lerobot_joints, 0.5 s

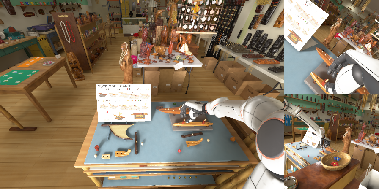R joints 1 13 116 49 37 -92, 625 110 128, 2 10 -99, 81 59 8, 26, tips 21 43 176, 33 90 178, 9 91 178, -14 57 94, -30 55 84. Torso joints 519. Base. Camera 21 190 758, 72 30 -62, 38 -92 0
{"j1.pos": 1.5, "j2.pos": 13.4, "j3.pos": 115.6, "j4.pos": 49.2, "j5.pos": 36.6, "j6.pos": -92.0, "grip.pos": 19, "thumb_x.pos": 21.3, "thumb_y.pos": 43.3, "thumb_z.pos": 176.3, "index_x.pos": 33.2, "index_y.pos": 90.0, "index_z.pos": 178.4, "middle_x.pos": 9.0, "middle_y.pos": 90.5, "middle_z.pos": 177.9, "ring_x.pos": -13.9, "ring_y.pos": 56.8, "ring_z.pos": 94.1, "little_x.pos": -30.1, "little_y.pos": 55.3, "little_z.pos": 84.4, "t1.pos": 519.0, "forward.pos": 0.0, "left.pos": 0.0, "turn_left.pos": 0.0}

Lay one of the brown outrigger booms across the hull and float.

{"j1.pos": 1.5, "j2.pos": 13.4, "j3.pos": 115.6, "j4.pos": 49.2, "j5.pos": 36.6, "j6.pos": -92.0, "grip.pos": 72, "thumb_x.pos": 20.9, "thumb_y.pos": -14.3, "thumb_z.pos": 175.8, "index_x.pos": 22.3, "index_y.pos": 148.1, "index_z.pos": 176.3, "middle_x.pos": 9.1, "middle_y.pos": 62.2, "middle_z.pos": 106.9, "ring_x.pos": -14.0, "ring_y.pos": 56.9, "ring_z.pos": 94.1, "little_x.pos": -29.7, "little_y.pos": 55.2, "little_z.pos": 84.4, "t1.pos": 518.9, "forward.pos": -0.2, "left.pos": -0.1, "turn_left.pos": 0.0}
